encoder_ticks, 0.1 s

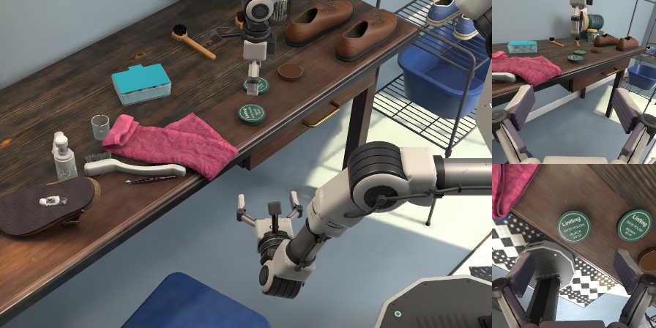R joints 129 22 92 -24 -36 12, 577 -401 118, 1 0 -100, -17 -98 0, 96. L joints 93 -8 71 98 -87 -158, 590 -43 88, -1 -100 0, -100 1 0, 96. Torso joints 663. Camera 788 1059 1249, -10 -72 -69, -99 11 3
3514,2303,3097,1777,1638,2180,96,3110,1954,2860,3157,1053,249,96,663

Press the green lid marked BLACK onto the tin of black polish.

done
